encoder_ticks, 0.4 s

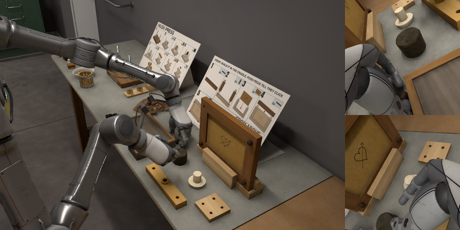R joints 3 26 -30 129 -7 -83 136, 558 -217 132, 65 54 -54, 33 -83 -44, 13, tips 15 30 134, 16 72 135, 7 47 80, -11 44 71. L joints 65 15 -71 56 98 -51 -45, 678 -64 10, -9 0 -100, -9 100 0, 13, tips 16 -30 122, 18 -72 123, 6 -47 80, -11 -43 71. Torso joints 830. Base. Camera 132 -954 791, 43 73 -53, 86 -51 0
2078,2340,1712,3520,1965,1103,3596,13,15,30,134,16,72,135,7,47,80,-11,44,71,2784,2222,1241,2686,3165,1469,1542,13,16,-30,122,18,-72,123,6,-47,80,-11,-43,71,830,0,0,2048

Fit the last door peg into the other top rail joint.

2078,2340,1712,3520,1965,1103,3596,14,15,30,134,16,72,135,6,47,80,-11,43,71,2782,2206,1247,2655,3167,1467,1521,13,16,-30,122,17,-72,123,6,-47,81,-11,-43,71,830,0,0,2048
